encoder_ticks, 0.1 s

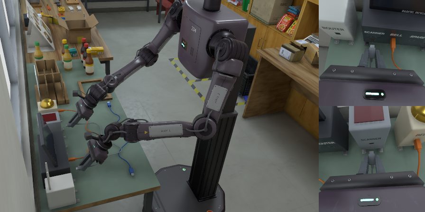R joints 23 18 -41 73 -3 -48 -134, 643 -131 58, 65 0 -76, 0 -100 0, 17. L joints 20 19 -34 75 -5 -47 -138, 641 166 57, 64 0 -77, 1 -100 1, 17. Torso joints 851. Base. Camera 757 1118 1032, -34 -75 -57, -93 36 9
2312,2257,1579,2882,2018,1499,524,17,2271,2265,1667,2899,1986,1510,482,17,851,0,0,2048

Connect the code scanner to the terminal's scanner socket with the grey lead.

2343,2237,1587,2830,1998,1509,523,1,2307,2247,1667,2849,1970,1523,480,0,852,0,0,2048
